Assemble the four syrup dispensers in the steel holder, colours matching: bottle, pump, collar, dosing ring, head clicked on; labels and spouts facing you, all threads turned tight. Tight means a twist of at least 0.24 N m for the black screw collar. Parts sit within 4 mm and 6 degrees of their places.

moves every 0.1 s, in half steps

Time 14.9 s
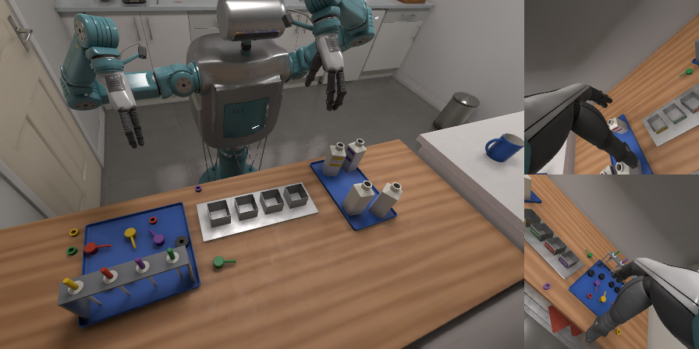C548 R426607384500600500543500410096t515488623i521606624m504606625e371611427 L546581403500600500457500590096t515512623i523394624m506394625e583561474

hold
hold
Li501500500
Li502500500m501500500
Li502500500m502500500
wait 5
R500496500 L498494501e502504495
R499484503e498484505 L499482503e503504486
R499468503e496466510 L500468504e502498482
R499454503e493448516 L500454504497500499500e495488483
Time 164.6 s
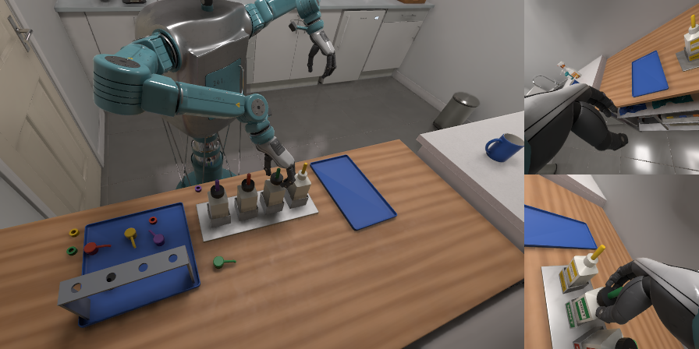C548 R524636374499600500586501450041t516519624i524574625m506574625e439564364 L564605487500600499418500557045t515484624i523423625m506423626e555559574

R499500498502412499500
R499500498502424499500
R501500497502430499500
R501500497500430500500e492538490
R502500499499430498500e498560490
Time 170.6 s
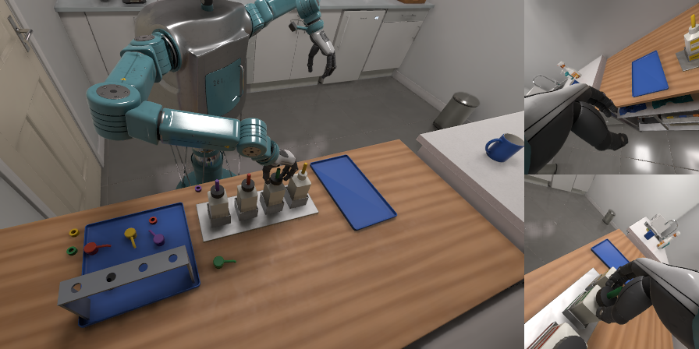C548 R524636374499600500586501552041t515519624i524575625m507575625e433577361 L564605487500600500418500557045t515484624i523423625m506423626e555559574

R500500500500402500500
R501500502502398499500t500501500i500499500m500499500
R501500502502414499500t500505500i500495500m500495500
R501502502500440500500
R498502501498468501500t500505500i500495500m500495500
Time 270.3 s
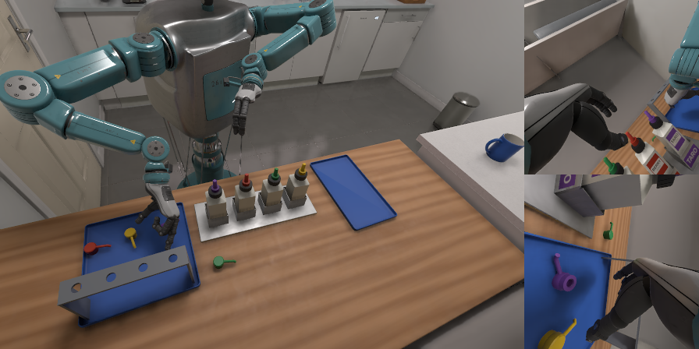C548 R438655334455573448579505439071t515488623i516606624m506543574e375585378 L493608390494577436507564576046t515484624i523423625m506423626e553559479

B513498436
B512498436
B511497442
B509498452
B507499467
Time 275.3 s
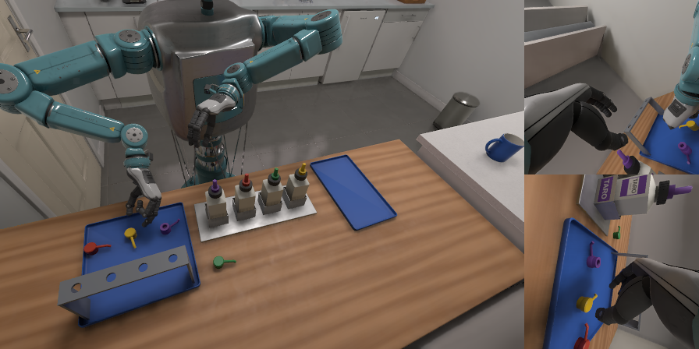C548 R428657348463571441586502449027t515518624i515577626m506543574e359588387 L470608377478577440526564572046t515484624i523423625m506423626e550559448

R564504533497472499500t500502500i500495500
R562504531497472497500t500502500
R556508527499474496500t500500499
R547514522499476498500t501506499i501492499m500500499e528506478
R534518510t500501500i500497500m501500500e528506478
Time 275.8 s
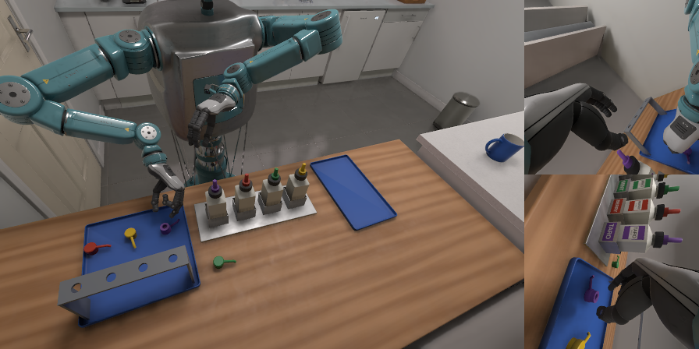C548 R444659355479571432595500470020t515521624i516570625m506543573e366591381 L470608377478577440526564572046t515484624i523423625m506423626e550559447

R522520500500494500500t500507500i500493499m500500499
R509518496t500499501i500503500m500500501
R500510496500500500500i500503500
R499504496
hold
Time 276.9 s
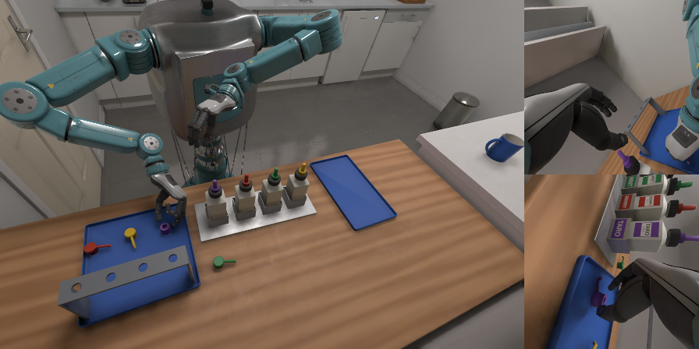C548 R444666350479571432596500471021t515521625i516572625m506543574e369593379 L470608377478577440526564572046t515484624i523423625m506423626e550559448

R495518483
R496510491
hold
hold
Rt500504500i500498500
Rt500506500i500496500
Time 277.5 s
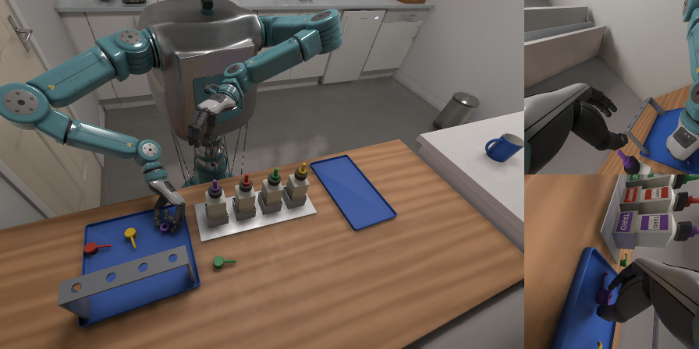C548 R443669348480571432596500471020t515522625i516572625m506543574e369593379 L470608377478577440526564572046t515484624i523423625m506423626e550559448

Rt500506500
Rt500505500i500496500
Rt500505500i500496500
Rt500505500i500496500
Rt500502499i500498499
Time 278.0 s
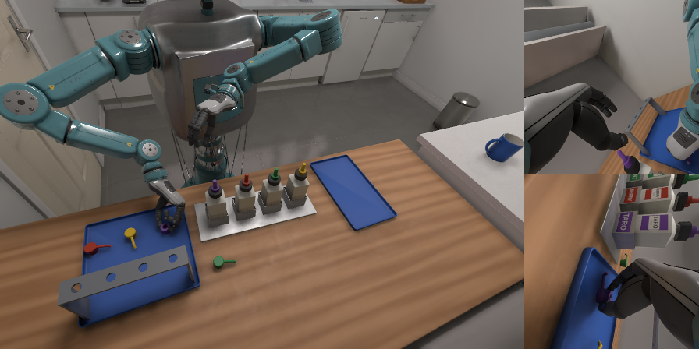C548 R443669348480571432596500471011t515529625i516567626m506543574e369593379 L470608377478577440526564572046t515484624i523423625m506423626e550559448

Rt500508498i500492498m500500498
Rt501513495i501487496m500500497
Rt501515495i502485496m500500497
Rt501516495i502485496m500500497
Rt501515496m500500497
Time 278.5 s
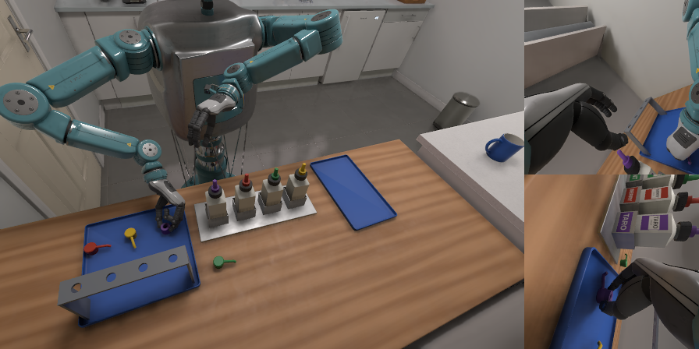C548 R443669348480571432596500471009t515531624i515566625m506543571e369593379 L470608377478577440526564572046t515484624i523423625m506423626e550559448

Rt501510498i501490498m500500497
Rt501506499i501494499m500500497
Rm500500497
R500498500m500500497
R499488498502502499500m500500497
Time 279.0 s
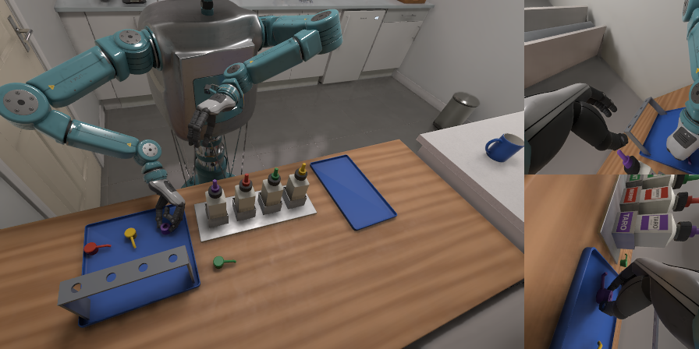C548 R443668348480571432596500471010t515530624i515566625m506543566e369593379 L470608377478577440526564572046t515484624i523423625m506423626e550559448

R499478496507502497500
R496476491525506492500m500501499
R496480484544512485500
R495484483552514479500
R495488481554514479500
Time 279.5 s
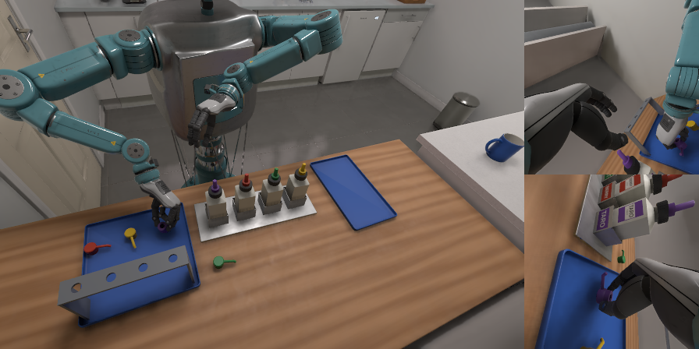C548 R442664346483588456593500464010t515530624i515566625m506544564e363588383 L470608377478577440526564572046t515484624i523423625m506423626e550559448

R495490481554514479500
R495494481552514479500
R493498483552514479500
R493500483553514481500
R493504483553514481500
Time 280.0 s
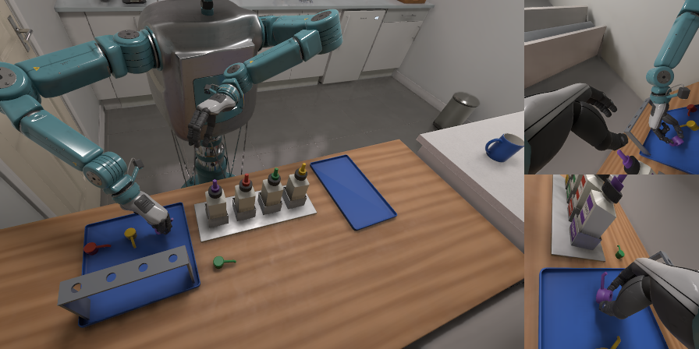C548 R441663342498600503588503453010t515530624i515566625m506544564e363586383 L470608377478577440526564572046t515484624i523423625m506423626e550559448

R493506483554514479500
R493508483554514479500
R494510485554514479500
R494512485554514479500m500501499
R496512484552514479500
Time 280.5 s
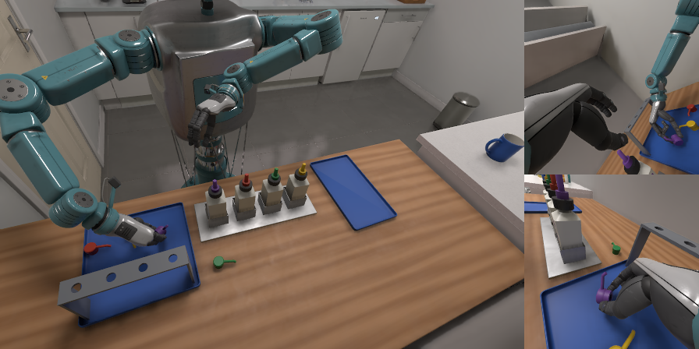C548 R440665339520585549583512445010t515530624i515566625m506545564e370590377 L470608377478577440526564572046t515484624i523423625m506423626e550559448

R497514486541510484500t501508498i501492498
R498518490527508487500t501510497i501490497
R498518494515504494500t501508498i501492498e521528494
R497516499t501507498i501494498e509522501
R500510500
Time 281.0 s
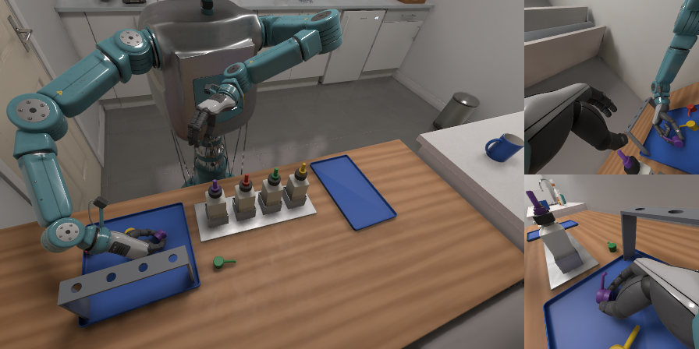C548 R440669338530569565581517444011t515530624i515566625m506545563e378598374 L470608377478577440526564572046t515484624i523423625m506423626e550559448

R500504500
hold
hold
Rt500503499i500496499
Rt500501500i500499500
Rt500499500i500501500
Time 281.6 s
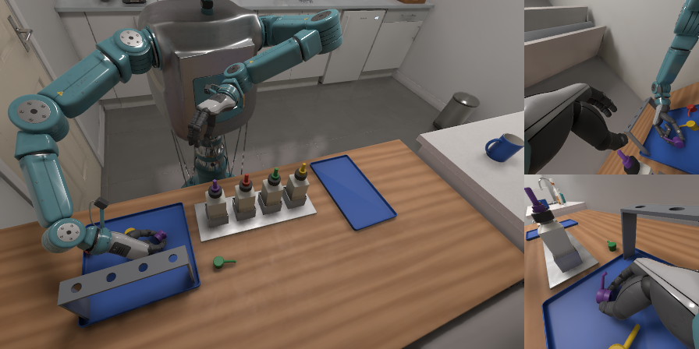C548 R440669338530570565581518444012t515529624i515567625m506545563e378598374 L470608377478577440526564572046t515484624i523423625m506423626e550559447

Rt500499500i500502500
Rt500498500i500502500
Rt500497500i500503500
Rt500493500i500505500m500499504
Ri500503500m500498507
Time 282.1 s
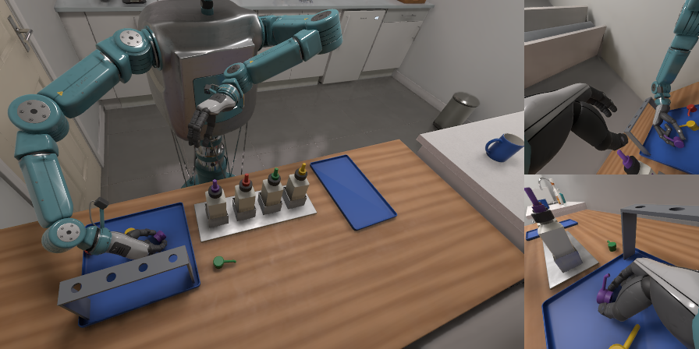C548 R440669338530570565581518444018t515525624i515571625m506545564e378598374 L470608377478577440526564572046t515484624i523423625m506423626e550559447

Rm500498508
Rm500500506
Rm500500504
hold
R499496496
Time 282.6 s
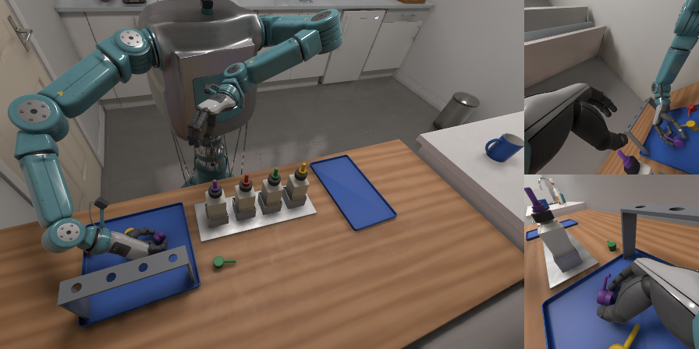C548 R440669338530570565581518444021t515521624i515572625m506543573e378598374 L470608377478577440526564572046t515484624i523423625m506423626e550559447

R496490491498500501500
R494480485489500504500
R493468483475498514500
R500462489464496523500m500500501
R509466501453496529500
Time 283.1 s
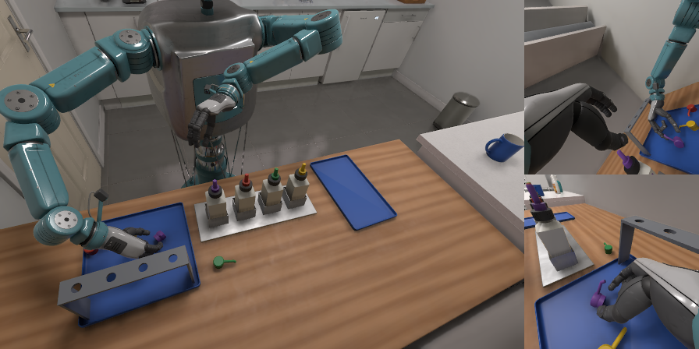C548 R438663334522582553580516442021t515521624i515572625m506543574e373592376 L470608377478577440526564572046t515484624i523423625m506423626e550559447

R516472513447494530500
R521474520445494530500
R521480522445494530500
R521486522447494530500
R521494520447494530500
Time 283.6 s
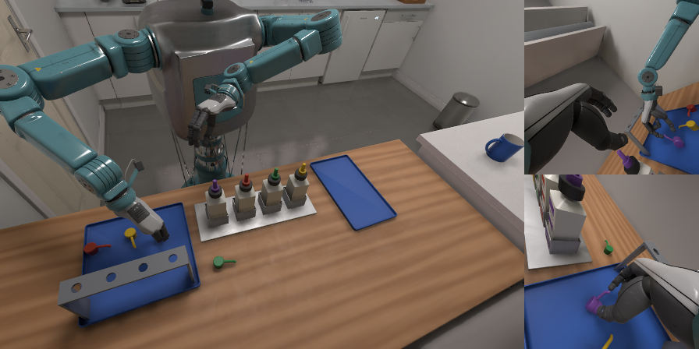C548 R442658337494599508580510440021t515521624i515572625m506543574e366585381 L470608377478577440526564572046t515484624i523423625m506423626e550559448

R517504521446494532500
R518510523446494532500
R518514523443494531500
R517516521443494529500
R517518521445494530500
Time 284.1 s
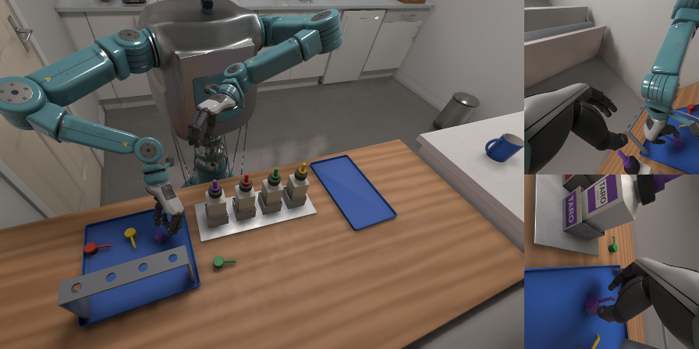C548 R446660342468585459581503441021t515521624i515572625m506543574e374590375 L470608377478577440526564572046t515484624i523423625m506423626e550559447

R514516518454496525500
R507512508475498514500
R499506498491500506500
R496502495498500501500
hold
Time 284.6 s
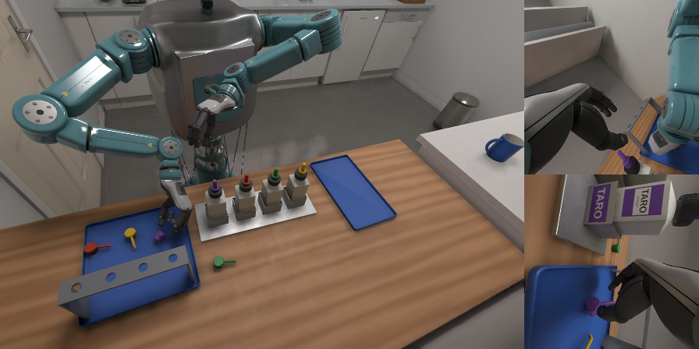C548 R447662343459571442582500443021t515521624i515572625m506543574e382596372 L470608377478577440526564572046t515484624i523423625m506423626e550559447

hold
hold
R493512505487504510500
R486522508473506519500
R483524500477504518500
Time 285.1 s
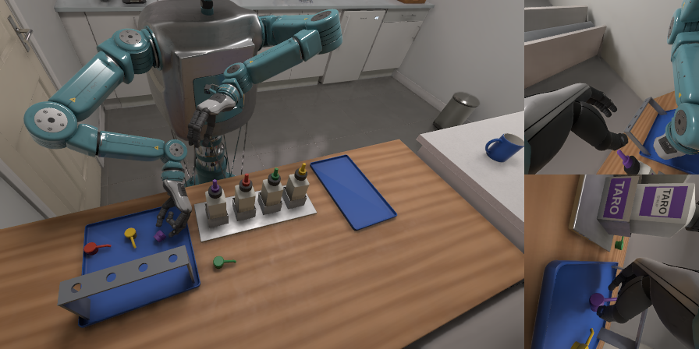C548 R445665344452560436580500441021t515521624i515572625m506543574e386599371 L470608377478577440526564572046t515484624i523423625m506423626e550559447

R483520490487502510500
R483520483495502504500
R484520481
R489514483
R494508491t501503500i500499500
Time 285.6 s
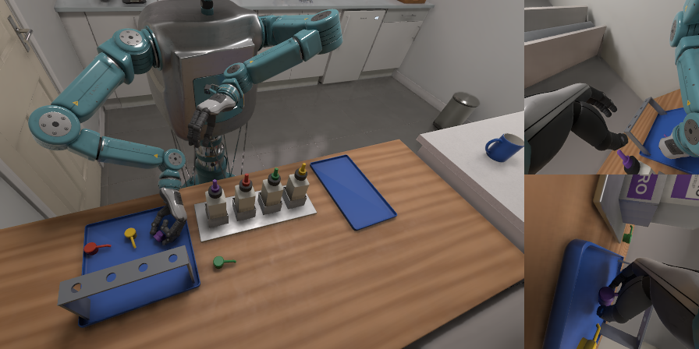C548 R441669339450556434580500440021t515521624i515572625m506543574e386602371 L470608377478577440526564572046t515484624i523423625m506423626e550559447

R497502497t501505500i500496500
hold
R500500500t500504500i500496500
Rt500504500i500496500
Rt500504500
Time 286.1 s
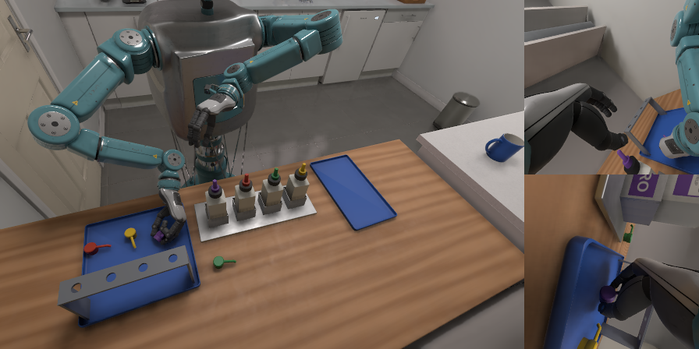C548 R441670339450556434580500440013t515527624i516567625m506543574e385602372 L470608377478577440526564572046t515484624i523423625m506423626e550559447

Rt500504500i500496500
Rt500501500i499500500
Rt501506498i501494498m500501499
Rt501512497i502489497m500500497
Rt501515496i502485496
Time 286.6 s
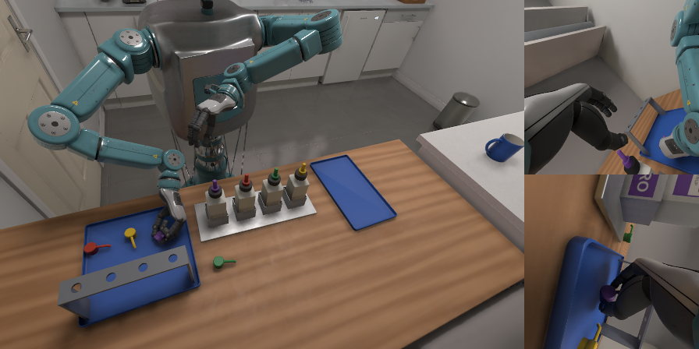C548 R441669339450556434580500440010t515530624i516566625m506543572e385602372 L470608377478577440526564572046t515484624i523423625m506423626e550559447

Rt501514496m500500497
Rt502514496i502485496m500500497
Rm500500497
Rm500500497
R500498500m500500497
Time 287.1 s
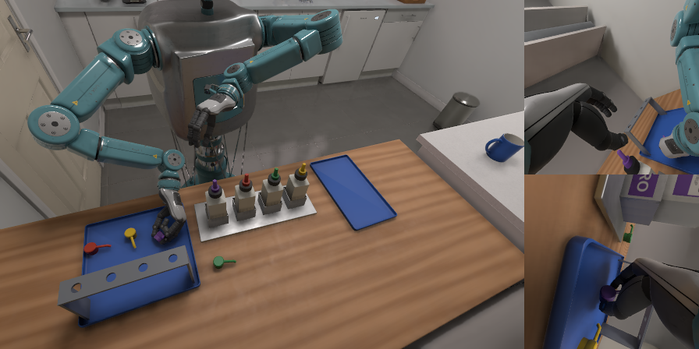C548 R441669339450556434580500440009t515530624i516565625m507543568e385602372 L470608377478577440526564572046t515484624i523423625m506423626e550559447

R500488500502498499500
R498476501508496499500m500500497
R493472505526488496500
R489476511545480493500
R487480511554476489500m500501498
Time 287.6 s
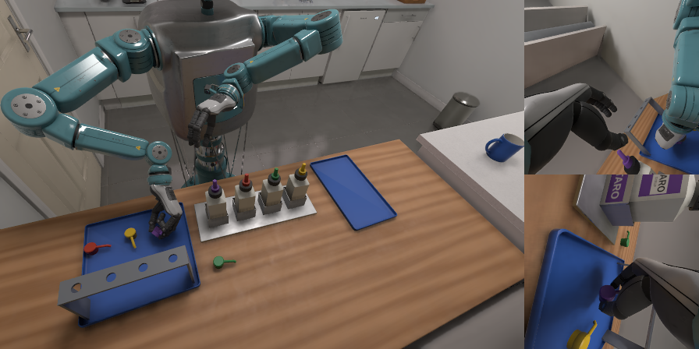C548 R439665341459572444586510450009t515530624i516565625m507544564e376594375 L470608377478577440526564572046t515484624i523423625m506423626e550559448

R489484511556474489500
R491488510556474489500
R491494510556474489500
R490498508554476489500
R490500508554476489500
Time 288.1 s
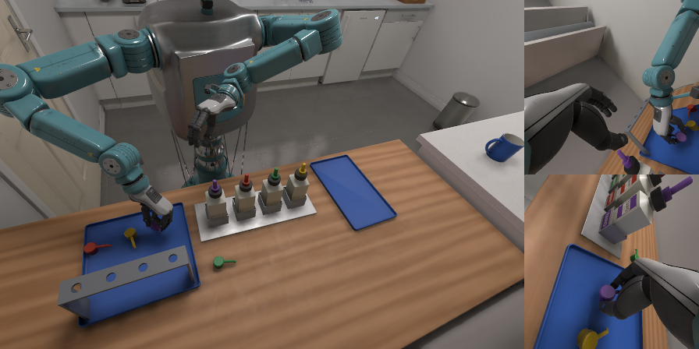C548 R437663345476595479596520479010t515530624i516565625m507544563e364586382 L470608377478577440526564572046t515484624i523423625m506423626e550559448

R492504507554476489500
R493508509554476489500
R494510511554474489500
R494510511556474489500
R496512510556474489500
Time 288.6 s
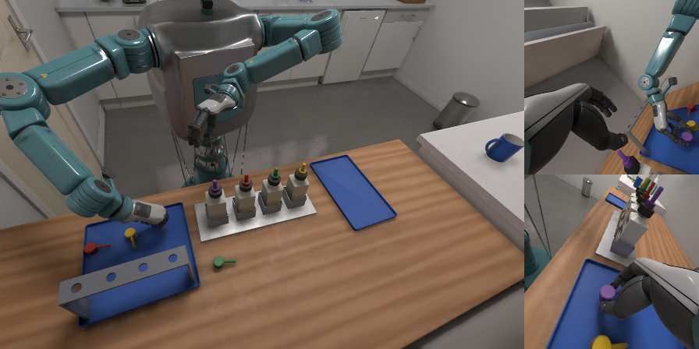C548 R435666349485596524599513510010t515530624i516565625m507544563e370587377 L470608377478577440526564572046t515484624i523423625m506423626e550559447

R496512510554474489500e574528458
R497516508546480491500
R497520503534486493500
R497520503518492497500
R499516503506496500500
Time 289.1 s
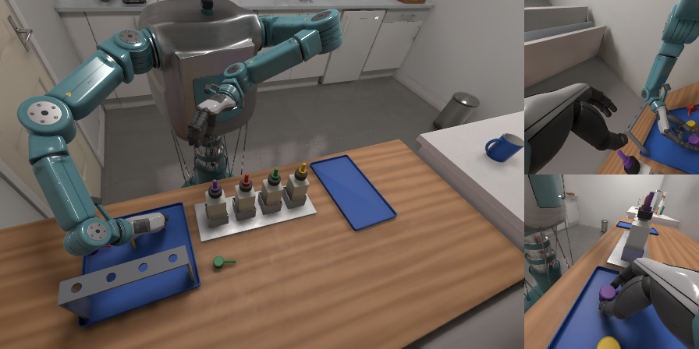C548 R435670351486585550596500526010t515530624i516565625m507544563e386596370 L470608376478577440526564572046t515484624i523423625m506423626e550559447

R500510500
hold
hold
Rt500512496i501488496 L514504518511488500500
Rt500505499i500495499 L527508535521476498500
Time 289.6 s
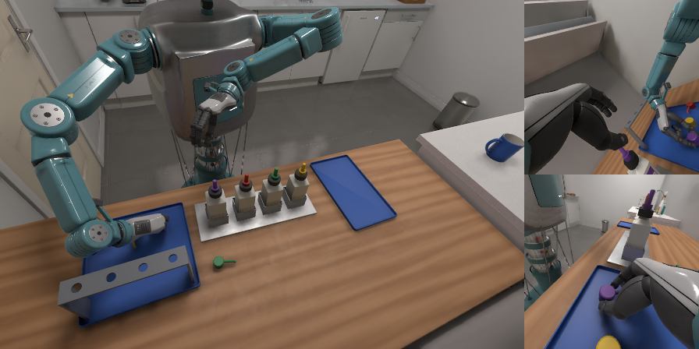C548 R435671351486585550596500527010t516530624i516565625m507544563e387596370 L472609379481580443522560577046t515484624i523423625m506423626e550557448

Rt500499500i500501500 L534510542526472496500e489452515
Rt500499500 L534510542527472498500e487454516
R500500500t500499500i501502500 L533510541527470498500e489458515
R500496500t499498500i500503500 L535510540527470498500e488466513
R499486498t500495500i500505500m500500501 L533510541527472498500e491468514
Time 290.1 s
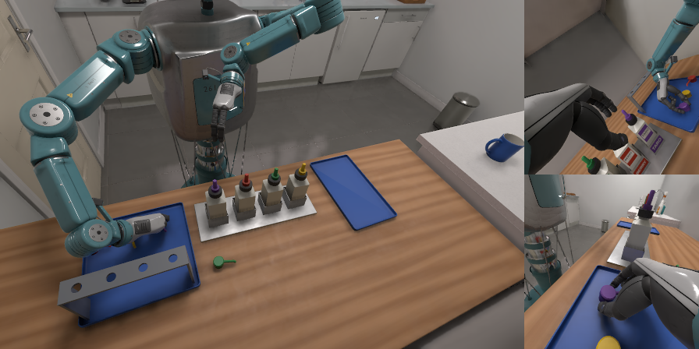C548 R435670351486585550596500527014t516527624i516569625m507544563e387596370 L482612391496592461500539592046t515484624i523423625m506423626e547547452

R499474498497504499500t499493500i499506500m500499505 L533510541527472498500
R499460498488516498500i499503500m500498507 L536512542527472498500
R497450499479528495500m500499507 L533510539525474497500
R494452500473538496500m500500506 L520504524516482498500
R493460503470542499500
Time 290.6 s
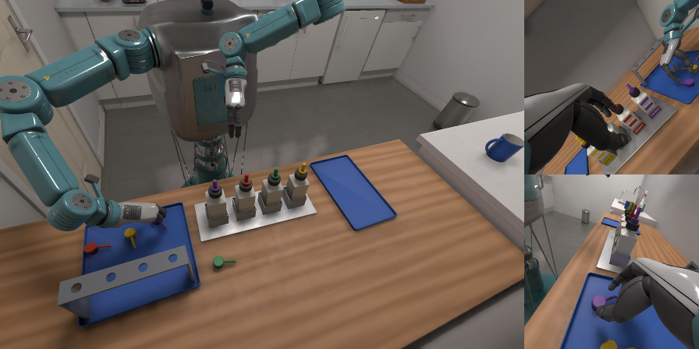C548 R434659351497593537600501504022t516521624i515573625m507543572e372589376 L489614401504598479481521596046t515484624i523423625m506423626e547542455

R493468503468542502500m500501503
R493472503467542504500
R491474504467542504500
R493476503470540501500
R496484501481524501500
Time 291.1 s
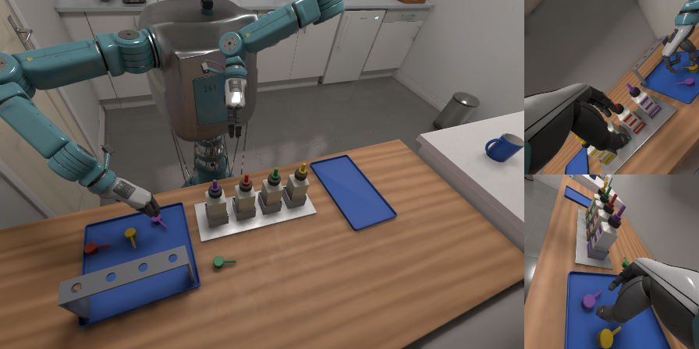C548 R432652350503600509595500467022t515521624i515573625m507544574e354584392 L489614400504598479481521596046t515484624i523423625m506423626e546542455

R500494500494508500500
hold
L500502500
hold
hold
Rt500499500i500502501
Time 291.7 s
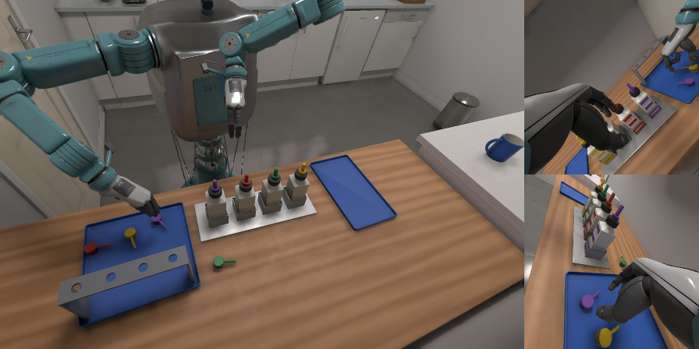C548 R433652350503600508594500466022t515521624i515573625m507544574e353584394 L489614400504598479481521596046t515484624i523423625m506423626e546542455

Rt499492501i501510502m499501510
Rt499481502i504519502m498513534
Rt500473500i507526499m498538547
Rt501476497i506520497m500557537
Ri505513497m502543518
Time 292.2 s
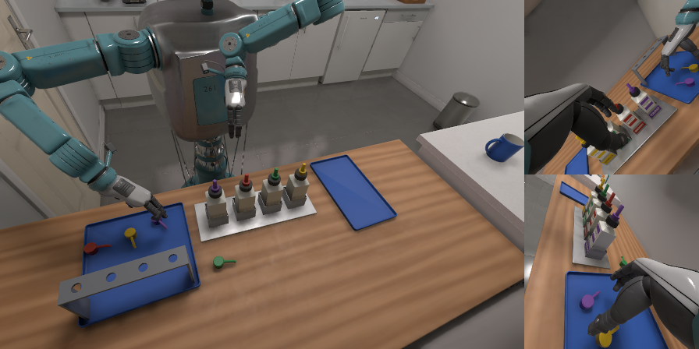C548 R433652350503600508594500466087t515493624i522601625m505588625e353584394 L489614400504598479481521596046t515484624i523423625m506423626e546542455

Rt500493498m502526502
Rm501512499
hold
hold
Lt506497501i501495500m500499500
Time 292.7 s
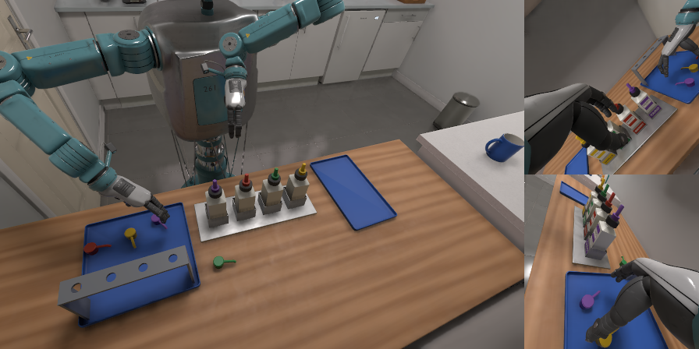C548 R433652350503600508594500466096t515488623i524606624m506606625e353584394 L489614400504598479481521596046t515483624i523423625m506423626e546542455

Lt532481497i502476498m500486502
Lt550459484i503455489m500460500
Lt546441466i502449479m499441488
Lt516435456i501462478m498444477
Lt489448462i500481486m498465478
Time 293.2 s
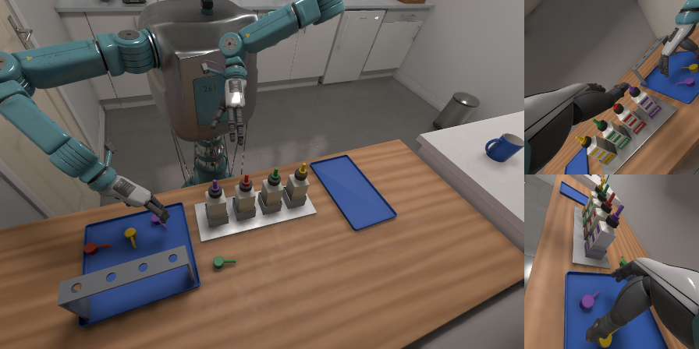C548 R433652350503600508594500466096t515488623i524606624m506606625e353584394 L489614400504598479481521596040t572415587i527364605m505357612e546542455

Lt486473480i500492492m499489491
Lt490491494i500497497m500502502
Lt497504507i501506506m500528517
Lt492512514i502519515m500582511
Lt484518517i502523517m501602470
